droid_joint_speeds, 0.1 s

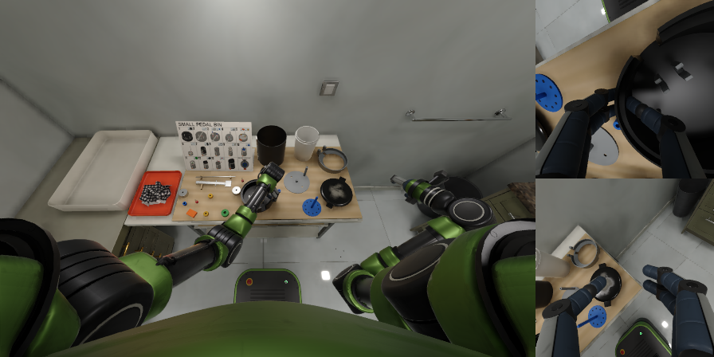R joints 58 2 131 61 -100 92, 424 -502 1182, 56 -26 -79, -63 -75 -20, 50, tips 0 -34 146, 12 33 147, -12 33 147. L joints -29 19 71 -23 -93 -85, 520 -22 901, -12 -26 -96, 39 88 -29, 2, tips 0 9 144, 12 -12 147, -12 -9 146. Torso joints 771. Base. Head 0 58. Camera 102 -2 1762, 53 0 -85, 0 -100 0

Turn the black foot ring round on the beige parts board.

[0.00, 0.00, 0.00, 0.00, 0.00, 0.00, 0.60, 0.000, 0.000, 0.000, 0.000, 0.000, 0.000, 0.000, 0.000, 0.000, 0.00, 0.00, 0.00, 0.00, 0.00, 0.00, 1.00, 0.000, 0.130, 0.080, 0.000, -0.123, 0.072, 0.000, -0.098, 0.053, 0.000, 0.000, 0.000, 0.00, 0.00, 0.00]
